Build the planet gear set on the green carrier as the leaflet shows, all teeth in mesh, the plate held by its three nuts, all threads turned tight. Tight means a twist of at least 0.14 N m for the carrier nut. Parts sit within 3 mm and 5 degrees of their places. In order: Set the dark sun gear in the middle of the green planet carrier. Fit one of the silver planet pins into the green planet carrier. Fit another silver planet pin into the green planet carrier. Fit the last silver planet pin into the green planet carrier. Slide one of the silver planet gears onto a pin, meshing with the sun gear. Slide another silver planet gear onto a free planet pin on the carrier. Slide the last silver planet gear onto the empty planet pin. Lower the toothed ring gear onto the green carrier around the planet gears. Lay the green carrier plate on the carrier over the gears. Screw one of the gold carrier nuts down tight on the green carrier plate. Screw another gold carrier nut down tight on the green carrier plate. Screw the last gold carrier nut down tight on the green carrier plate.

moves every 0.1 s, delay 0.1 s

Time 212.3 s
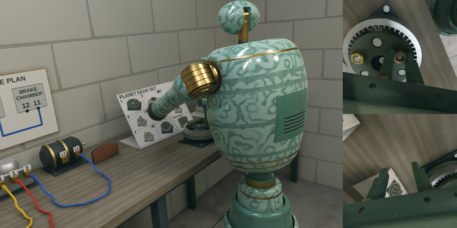C516 R541604649500600500549500413045e613555646 L534614592501600499503499400021e475583556

hold
hold
hold
L501499499501488500500
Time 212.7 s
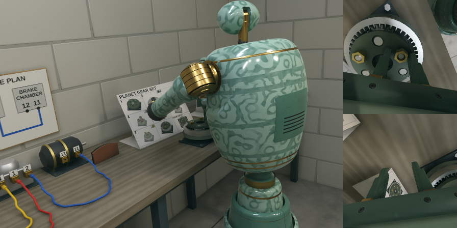C516 R541604649500600500549500413045e613555646 L533614593500600500503500400033e475583556

L501499499500466500500e496492502
L501500499499452499500
L501500500500447499500
L500500500500447499500
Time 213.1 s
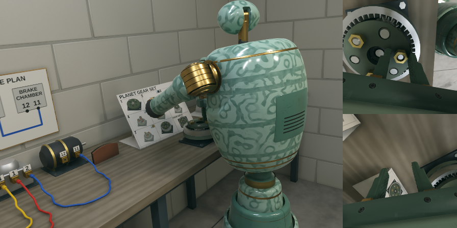C516 R541604649500600500549500413045e613555646 L533614593500600500552500415033e474580556

L500499500500446499500e493484503
L500499499499446499500
L501499499499446499500
L501500499500446499500e495485504
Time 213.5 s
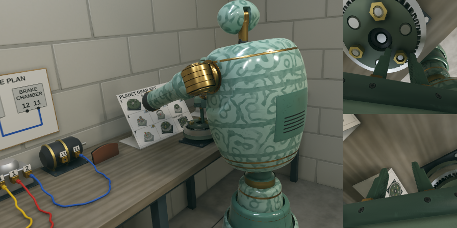C516 R541604649500600500549500413045e613555646 L533614593500600500598500479033e471572558

L500500500500447499500
L500499500499447499500
L500499499499447499500e497484503
L501499499499446499500
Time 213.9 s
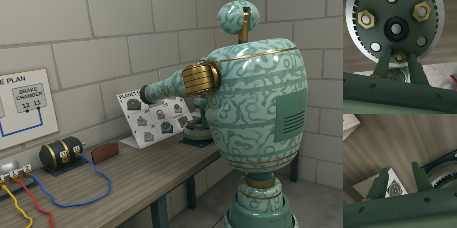C516 R541604649500600500549500413045e613555646 L533614593500600501583500556033e469565560

L500500499499446499500
L500500500500447500500e499485503
L500499500500447500500
L501499499499446499500
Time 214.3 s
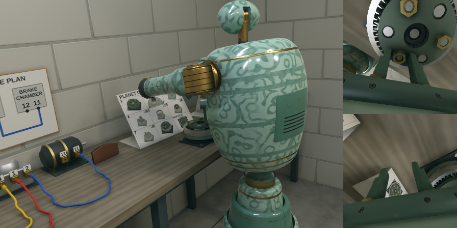C516 R541604649500600500549500413045e613555646 L533614593499600501517499599033e468558561

L501500499499447499500
L500500499499447499500e500487503
L500499499500447499500
L500499499500446499500
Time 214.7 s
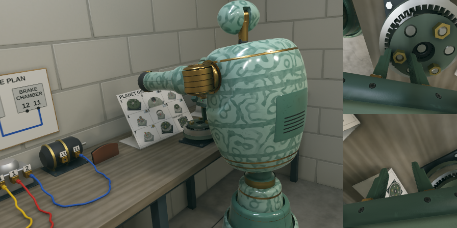C516 R541604649500600500549500413045e613555646 L533615592500600500441500581033e468551563

L501499500499446499500e502485502
L501500499499446499500
L500500499499446499500
L500499499499446499500
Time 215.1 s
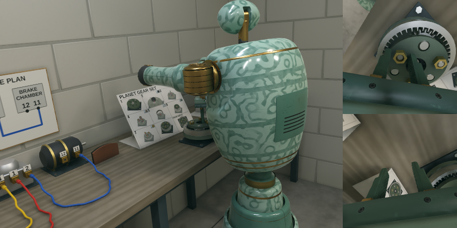C516 R541604649500600500549500413045e613555646 L533614592500600501401500513033e469544564

L500499500499446499500e503486502
L500500500500459500500
L500500499500480500500
L501499499500495500500
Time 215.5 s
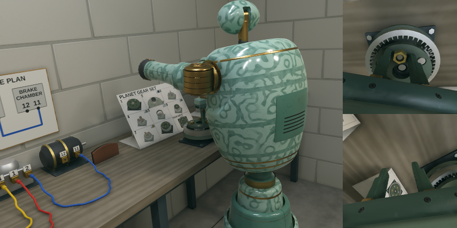C516 R541604649500600500549500413045e613555646 L533614593500600501414500449033e470538565

hold
hold
L500500500500500500466
hold
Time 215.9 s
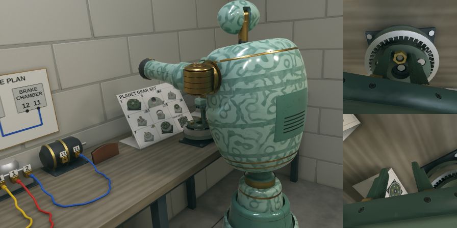C516 R541604649500600500549500413045e613555646 L533614593500600500415500447033e470537565

hold
hold
L500500500500512500500
L500500500500533500500
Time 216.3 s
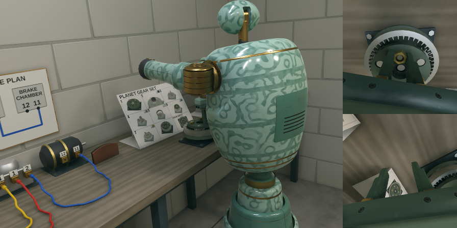C516 R541604649500600500549500413045e613555646 L533614593500600500414500449022e470538565

L500500500501548500500e497516498
L500500500501552501500
L500499500501552501500
L500499500501553500500e497518497
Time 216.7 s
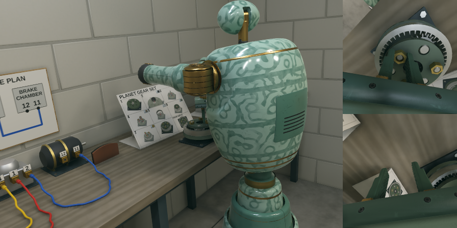C516 R541604649500600500549500413045e613555646 L533614592500600500401500516022e469543564

L500499500501553500500
L500499500501553501500
L500499500501553501500e499516497
L500499500501553501500
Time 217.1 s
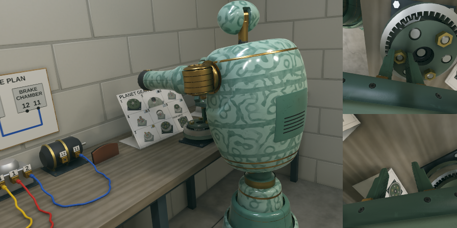C516 R541604649500600500549500413045e613555646 L533615592500600500442500581022e468549563

L500499500501553500500
L500499500502552500500
L500499500502552501500e501517497
L500499500501553501500
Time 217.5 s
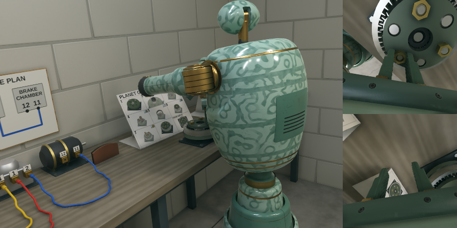C516 R541604649500600500549500413045e613555646 L533615592500600500516500599022e468556562

L500499500501553501500
L500499500502553501500
L500499500501553501500e503517496
L500499500501553500500
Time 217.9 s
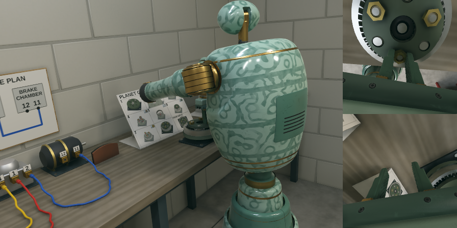C516 R541604649500600500549500413045e613555646 L533615592500600500582500557022e468563561

L500499500501552500500
L500499500501553501500e504516496
L500499501501553501500
L500499501501553500500
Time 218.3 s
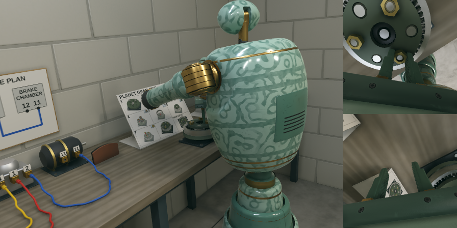C516 R541604649500600500549500413045e613555646 L533615592500600500598500482022e470570559

L499499501502552500500e505517495
L499499501502552501500
L499499501501553501500e508517496
L499499501501553501500
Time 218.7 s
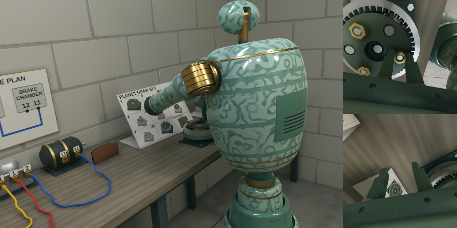C516 R541604649500600500549500413045e613555646 L533615592500600500557500418022e472577557

L499499501502553501500
L499499501501552501500e509516496
L499499501501540501500
L499499501501520500500
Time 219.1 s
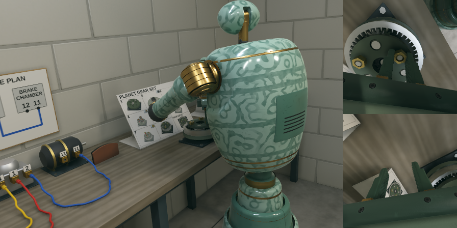C516 R541604649500600500549500413045e613555646 L534615592500600499483499401022e476584555

hold
hold
L499499501501500501512
hold
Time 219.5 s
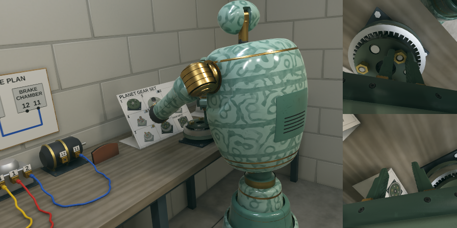C516 R541604649500600500549500413045e613555646 L534615592500600499473500404022e477586555

L499499500501499500500
hold
L501499499500496500500
L501500500500478500500
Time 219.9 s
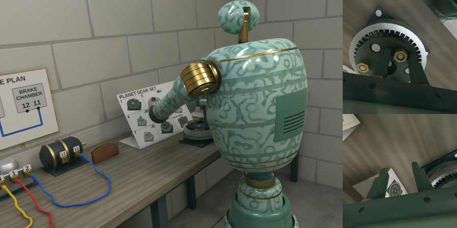C516 R541604649500600500549500413045e613555646 L533615593500600501474501403034e477585555

L501500500500458499500
L500500499500448499500e491486503
L500499499500446499500
L501499499499447499500
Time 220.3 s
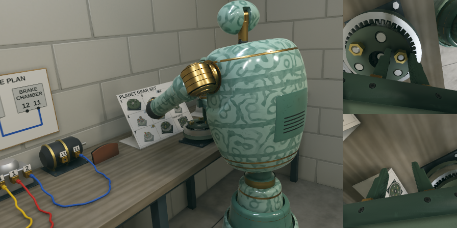C516 R541604649500600500549500413045e613555646 L533615593500600501535501406034e474581556

L500499500499446499500e493485504
L500499500500446499500
L501500499500447499500
L501499499500446499500
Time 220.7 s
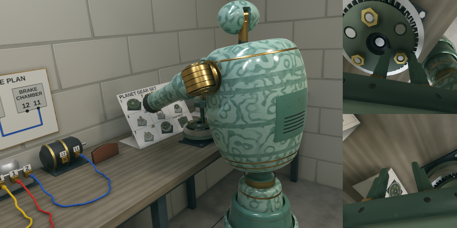C516 R541604649500600500549500413045e613555646 L533615593500600501592501461034e471574558

L500499499500446499500e496485503
L500499500499447499500
L500500500499447499500
L500500500500446499500e497485503
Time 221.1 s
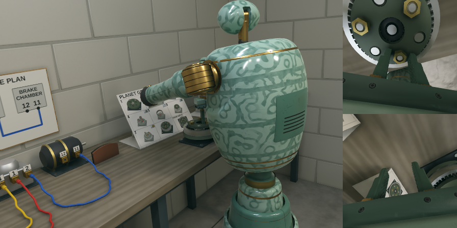C516 R541604649500600500549500413045e613555646 L533615593500600501592500539034e469567560

L501500499500446499500
L501499499499447499500
L500499499499447499500e499485503
L500499499499447499500
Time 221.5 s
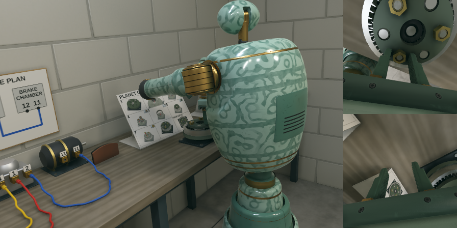C516 R541604649500600500549500413045e613555646 L533615593500600501535499594034e468559561

L500500499500447499500
L500500500499447500500
L501499500499446499500e500486503
L501499499499446499500
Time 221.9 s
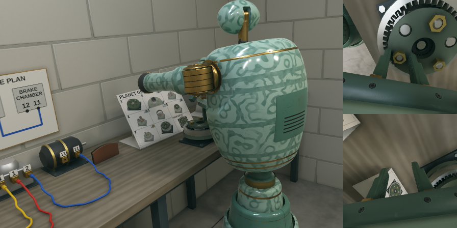C516 R541604649500600500549500413045e613555646 L533615593500600501458499591034e468552562

L500500499499446499500
L500499499500447499500
L500499499500447500500e502487502
L500500499499446500500
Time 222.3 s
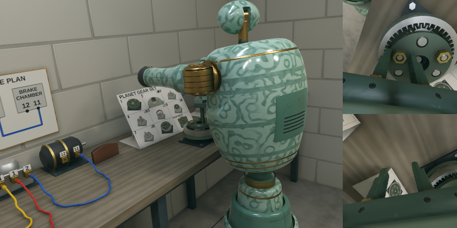C516 R541604649500600500549500413045e613555646 L533615593500600501405499532034e468546564

L500500500499450499500
L501499500500469499500
L501499499500490500500
hold
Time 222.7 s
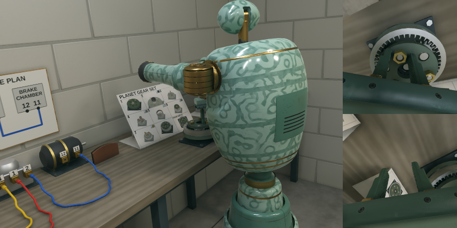C516 R541604649500600500549500413045e613555646 L533615593500600500403500475034e469541564

L500500500500500500500
L500500500500500500466
hold
hold
hold
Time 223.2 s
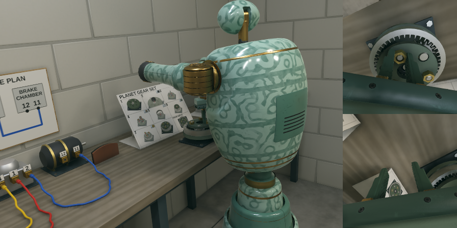C516 R541604649500600500549500413045e613555646 L533615593500600500403500474021e470540565

L500499499500504500500
L500499499500523500500
L500499500501543500500
L500499500501552500500e497517497
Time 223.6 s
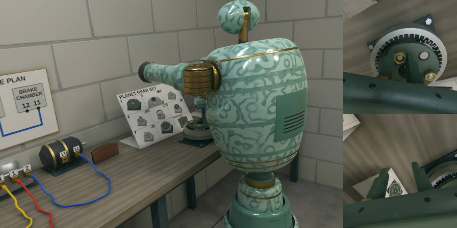C516 R541604649500600500549500413045e613555646 L533615593500600500401500488021e469541564

L500499500501553501500
L500499500501554501500
L500499500501554501500e498517497
L500499500501554501500
